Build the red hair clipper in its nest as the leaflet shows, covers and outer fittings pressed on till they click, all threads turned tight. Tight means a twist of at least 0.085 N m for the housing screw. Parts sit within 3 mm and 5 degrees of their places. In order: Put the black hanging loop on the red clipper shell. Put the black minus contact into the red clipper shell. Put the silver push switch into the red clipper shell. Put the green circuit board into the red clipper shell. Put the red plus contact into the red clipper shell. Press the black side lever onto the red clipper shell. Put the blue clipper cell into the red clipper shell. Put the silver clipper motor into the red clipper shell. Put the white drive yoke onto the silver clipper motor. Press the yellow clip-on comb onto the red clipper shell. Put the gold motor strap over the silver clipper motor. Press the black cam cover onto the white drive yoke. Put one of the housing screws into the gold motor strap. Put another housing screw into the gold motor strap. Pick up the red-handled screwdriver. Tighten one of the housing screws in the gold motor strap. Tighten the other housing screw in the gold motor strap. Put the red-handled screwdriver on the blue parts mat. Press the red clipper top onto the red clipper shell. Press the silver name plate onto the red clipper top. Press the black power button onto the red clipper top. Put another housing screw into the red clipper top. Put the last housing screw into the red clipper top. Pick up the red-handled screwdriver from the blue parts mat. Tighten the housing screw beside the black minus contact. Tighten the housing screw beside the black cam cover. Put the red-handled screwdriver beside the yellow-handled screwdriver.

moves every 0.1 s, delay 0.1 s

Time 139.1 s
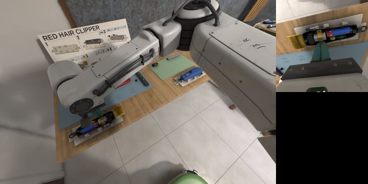C554 R456604292500600500413500451006e535525320 E472554

hold
hold
R500499500500500500510
R500500500500500500508
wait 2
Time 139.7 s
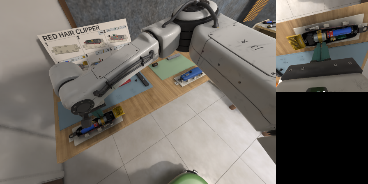C554 R456604292500600500413500451006e535526320 E472554

hold
hold
hold
hold
R502488502500498500500
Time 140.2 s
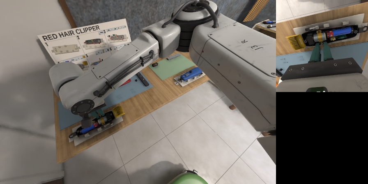C554 R456604292500600500413500451014e535526320 E472554

R507478507500494500506
R519482521500483500500e524485504
R531493536500473500500e540490506
R539498544500467500500e548493505
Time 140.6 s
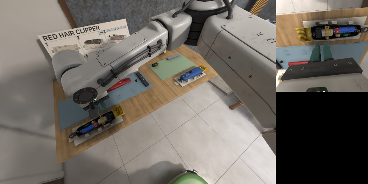C554 R462599298500600500423500436019e540522321 E472554

R540500545500465500500e546494502
R540500545500464500500
R540499546500464500500
R540499546500464499500e540496496
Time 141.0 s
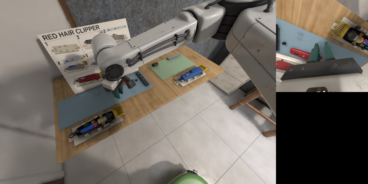C554 R479598317499600500464500407020e560519322 E472554

R539500545500464499500e535496495
R539500545500465500500e533498494
R539501545500465500500e529501494
R537503542501467500500e525502494
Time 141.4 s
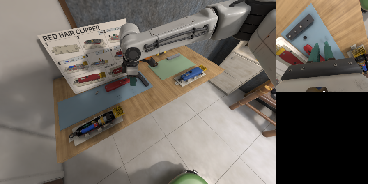C554 R496598337500600499515499401020e576519320 E472554

R532506536501471500500
R521514523501481500500
R509519510500491499500
R502513502
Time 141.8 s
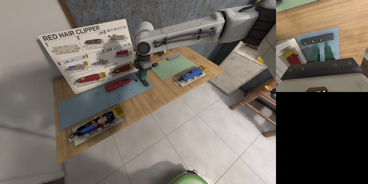C554 R507603350500600500548500412020e585522318 E472554

R500504500501499500500
hold
R500500500500500500500
hold
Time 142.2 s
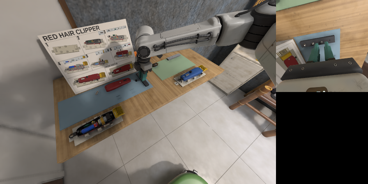C554 R507605350500600500550500413020e584524319 E472554

hold
hold
R499502500
R499504500
R500506500
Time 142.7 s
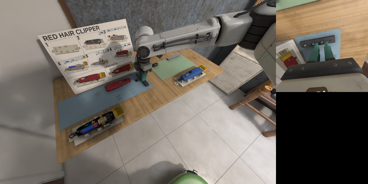C554 R507606350500600500549500413020e584525319 E472554

R500506500
R500505499
hold
hold
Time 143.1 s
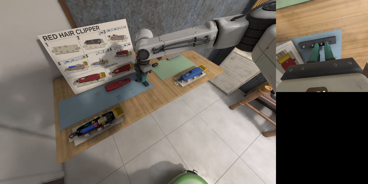C554 R507608350500600500549500413020e584526319 E472554

R500500500500500500480
hold
hold
hold
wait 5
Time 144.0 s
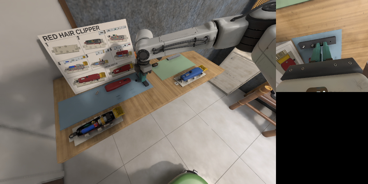C554 R507608350500600500549500413007e584526319 E472554

hold
hold
hold
R500487500
R499474498500499500500e503481498
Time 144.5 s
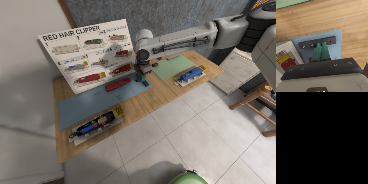C554 R507608350500600500549500413006e584526319 E472554

R493469488500493500500
R486473476500485500500
R477484463500476500500
R471494453500470500500e484495504
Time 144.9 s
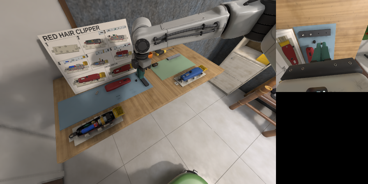C554 R501596341500600500566500425006e583518319 E472554

R468500449500467500500e476498506
R468500448500467500500e473499506
R468500448499467500500e470501506
R468500448499467500500e466501505
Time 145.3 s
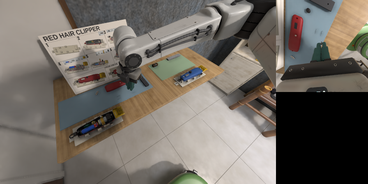C554 R489596321500600500592500460006e575518320 E472554

R467500449500468500500e461500504
R468500448500468500500
R468499448500467500500
R468500449500467500500
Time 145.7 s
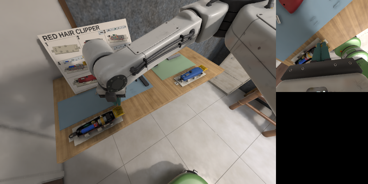C554 R476595299500600500600500507006e558517322 E472554

R470502453499470500500e454503496
R475505459499474501500e460502494
R485513475500484501500e475508496
R494519489500494500500
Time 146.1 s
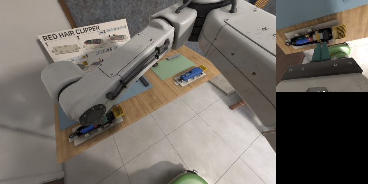C554 R464597281500600500588500547006e539519321 E472554

R499513498
R500504500
hold
hold
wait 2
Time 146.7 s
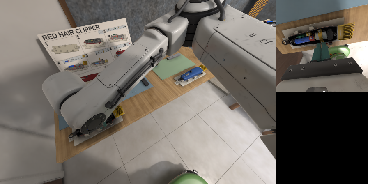C554 R463601279500600500587500549006e536522320 E472554

hold
R500501501
R500503501500500501500
hold
R501502500
R500504500
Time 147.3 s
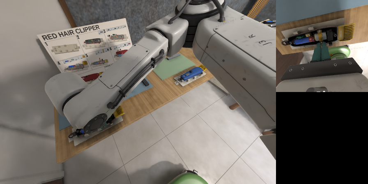C554 R463602280499600500587501549006e536523321 E472554

R500505500
hold
hold
hold
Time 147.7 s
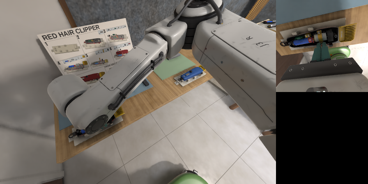C554 R463604280499600500587501549006e536524321 E472554

R500500500501500500510
R500500500501500500508
hold
hold
hold
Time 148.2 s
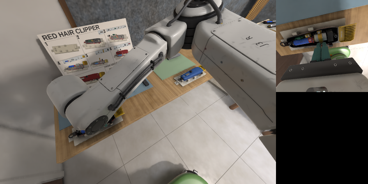C554 R463604280499600501587500549011e536524320 E472554

hold
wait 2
R501489500
R501477500e503482500
R500472500
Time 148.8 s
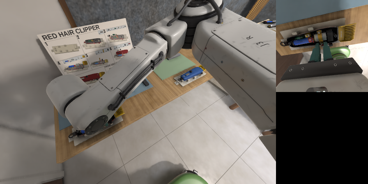C554 R463602280499600501587500549014e536523320 E472554

R500476500
R500486500
hold
hold
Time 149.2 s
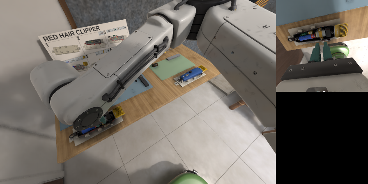C554 R463594280499600501587500549014e537518320 E472554

hold
B500498500
B502492500
B504484500
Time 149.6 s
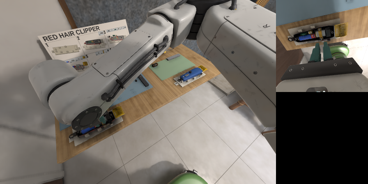C554 R463594280499600501587500549014e537517320 E472554

B505476500
B506468501
B508460501
B510453500
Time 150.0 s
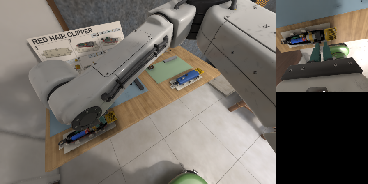C554 R463594280499600501587500549014e536518319 E472554

B511448500
B511443500
B512439500
B513435500
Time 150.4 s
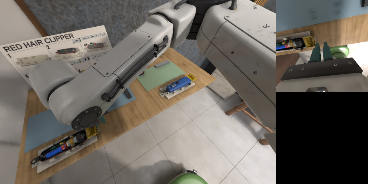C554 R463594280499600501587500549014e534517318 E472554

B514433501
B514433501
B514434500
B513435500
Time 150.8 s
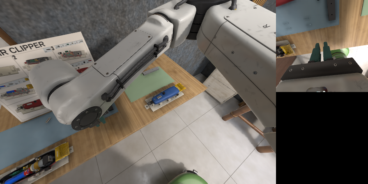C554 R463594280499600501587500549014e537518320 E472554

B513437500
B512440500
B511445500
B510451500
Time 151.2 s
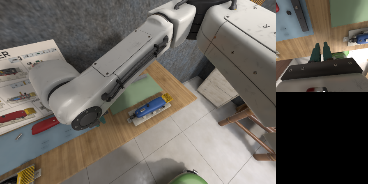C554 R463594280499600501587500549014e535517318 E472554

B509457500
B507464500
B506471500
B504480500
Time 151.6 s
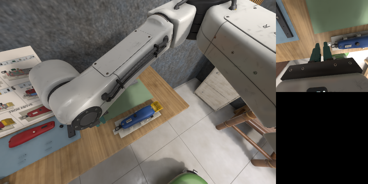C554 R463594280499600501587500549014e536518319 E472554

B503488500
hold
hold
hold
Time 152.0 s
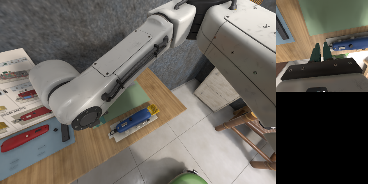C554 R463594280499600501587500549014e537518320 E472554

hold
R504500513501505501525
R509501528502512501500
R514501544502518502500
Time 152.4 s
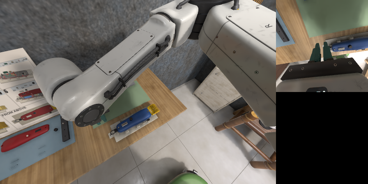C554 R464594284499600502589500545014e539518321 E472554

R516501554502521503500
R519502559503523503500e539499503
R519502560503524503500e535499501
R519501560503525503500e532501500
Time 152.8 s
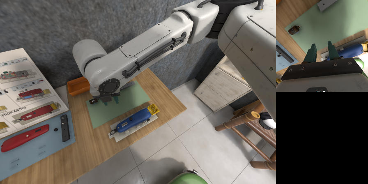C554 R472595310496600507599504510039e557518322 E472554

R519502560503525504500e528503499
R518501560503524504500e525503498
R518501560502523505500e522505498
R518501560502524505500
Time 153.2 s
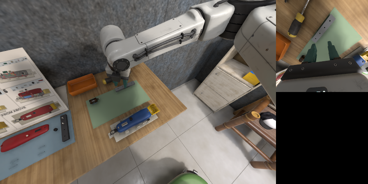C554 R479595332494599511597509478039e566518322 E472554

R519501560502524505500
R519502559502524505500
R519501560502524506500e508507499
R518501560502523507500
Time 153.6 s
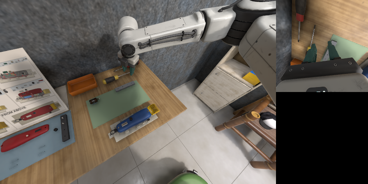C554 R487596358491598516582516446039e573523321 E472554

R518501560502523507500
R518501559502523507500
R517502555502522506500e490510503
R512508539501516504500e488509503
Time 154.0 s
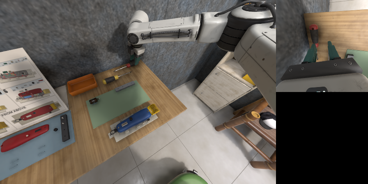C554 R496597384488597522557525422039e573527321 E472554

R506513523501509503500
R502510510
hold
R499500499500500500500
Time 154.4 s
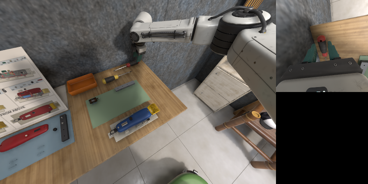C554 R498600393487596524547527416039e570530322 E472554

hold
hold
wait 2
R498506502499500499500
R496513504498499499500e485506502
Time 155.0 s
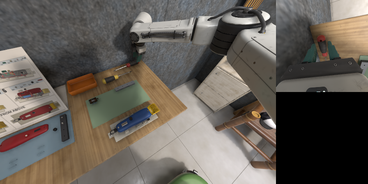C554 R498600393487596524546527416039e569530322 E472554

R496518504497499499500e482507502
R498517504498499498500
R499516502
R499510502
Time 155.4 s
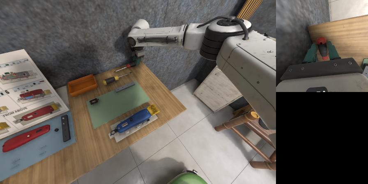C554 R497609394489597520548523415039e563536322 E472554

R500506502
R499504501
hold
hold
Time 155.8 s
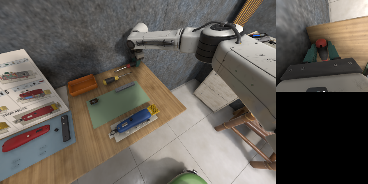C554 R496612395489597520548523415039e561538322 E472554

R500499500500500500461
hold
hold
hold
hold
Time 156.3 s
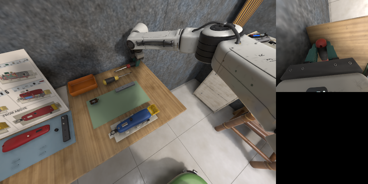C554 R496613395489597520548523415032e561538322 E472554

hold
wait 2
R501488497
R503475494
R506464491499500500500
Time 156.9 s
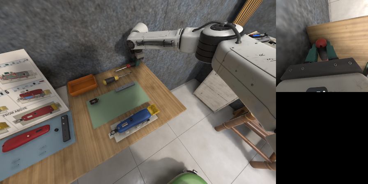C554 R496611395489597520548523416031e562537322 E472554

R508462486497500499500e516474500
R515470473491500496500
R521482462487500493500
R521492464487500493500e512487498
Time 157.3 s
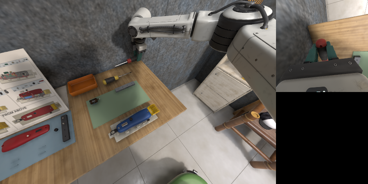C554 R500596388492598515549517415031e569527322 E472554

R516497473489500494500
R508500485
R502500494497500499500
hold
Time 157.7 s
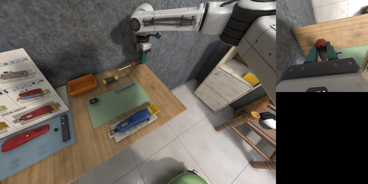C554 R507594376500600501550501413031e573523321 E472554

R500500500
hold
hold
R500500500
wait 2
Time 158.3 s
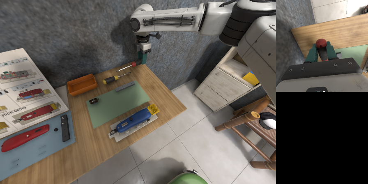C554 R507594376500600500550500413031e572523321 E472554

hold
B500502500
B498506500
B496513500
B494520500
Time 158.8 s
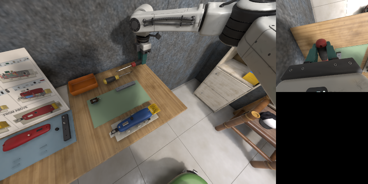C554 R507594376500600500550500413031e573523322 E472554

B493526500
B491532500
B489538500
B488543500
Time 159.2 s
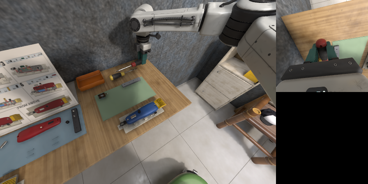C554 R507594376500600500550500413031e574523323 E472554

B487547500
B486551500
B485554499
B484555499
